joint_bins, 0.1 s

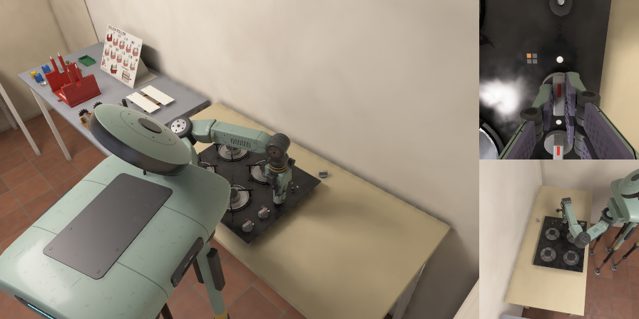R joints -40 106 78 127 70 90 -70, 553 -162 907, 0 1 -100, -32 -95 -1, 11. Torso joints 616. Base. Camera -347 -547 1972, 64 38 -66, 45 -89 -8

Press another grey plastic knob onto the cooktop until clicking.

128 128 129 128 129 127 128 0 128 128 128 128
